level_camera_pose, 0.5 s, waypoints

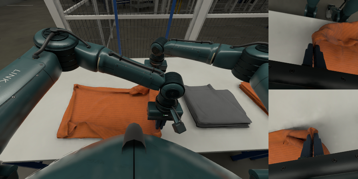R 107 414 462, 0 99 14, 100 1 -3, 5. L 101 414 173, -1 99 -13, -100 -1 3, 5. Base. Head 0 48. Camera 1341, 0 74 67, 100 0 0
R527604366500599514600501497005 L525603293499599487400499503005 B500500500 E500500

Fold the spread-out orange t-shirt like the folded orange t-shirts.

R529615365500599513600501498002 L529614293499599488400499502007
